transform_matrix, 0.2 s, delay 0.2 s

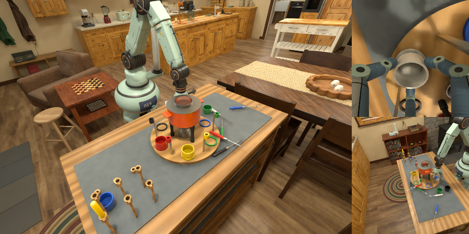R 378 40 63, 0 0 -100, 80 -60 0, 53, tips 0 -34 146, 31 17 146, -30 18 147. Base. Camera 973 -476 639, -62 49 -61, 65 75 -6
matrix: 0.605 0.797 0.004 0.378 0.797 -0.605 0.000 0.040 0.002 0.003 -1.000 0.063; gripper: 0.053; thumb: 0.000 -0.034 0.146; index: 0.031 0.017 0.146; middle: -0.030 0.018 0.147
base: 0.000 0.000 0.000

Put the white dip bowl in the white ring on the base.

matrix: 0.605 0.796 0.004 0.378 0.796 -0.605 0.000 0.040 0.002 0.003 -1.000 0.087; gripper: 0.071; thumb: 0.000 -0.043 0.146; index: 0.038 0.022 0.147; middle: -0.038 0.022 0.147
